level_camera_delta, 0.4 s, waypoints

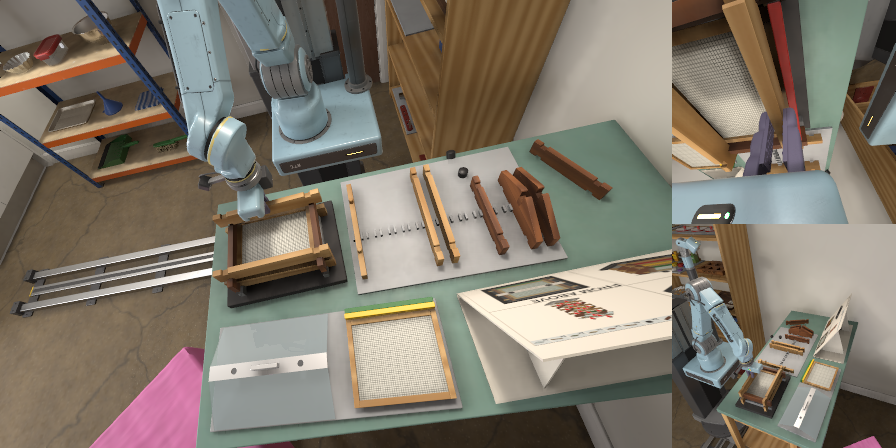R -260 529 374, 1 100 0, -17 0 99, 11. Base. Camera 650, -16 86 49, 98 19 0

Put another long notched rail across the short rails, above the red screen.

R500514500501500501489 B500499500
